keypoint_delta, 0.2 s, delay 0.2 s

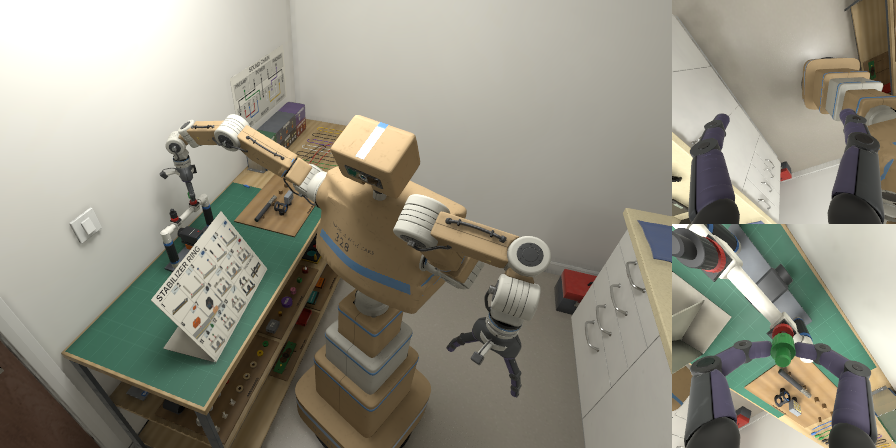R -558 935 1262, 0 100 0, -44 0 90, 20, tips 0 -20 129, 0 17 130. L 318 779 448, 0 100 0, -72 0 69, 126, tips 0 75 146, 0 -74 147. Base. Camera 1164, 1 65 76, 100 -1 0

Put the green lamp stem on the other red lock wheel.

R501511499493499513505499487t500505498i500492496 L500500500
